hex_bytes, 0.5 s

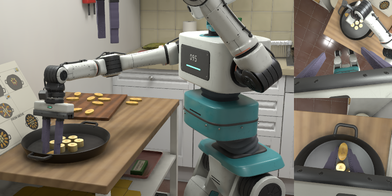R -326 532 1291, -8 97 -21, -93 0 36, 33. L -123 150 1293, 0 100 0, -37 0 93, 128. Base. Camera 556, 0 26 97, 100 1 0

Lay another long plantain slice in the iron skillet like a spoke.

8178037558008008009FE800800800800800800000800800800
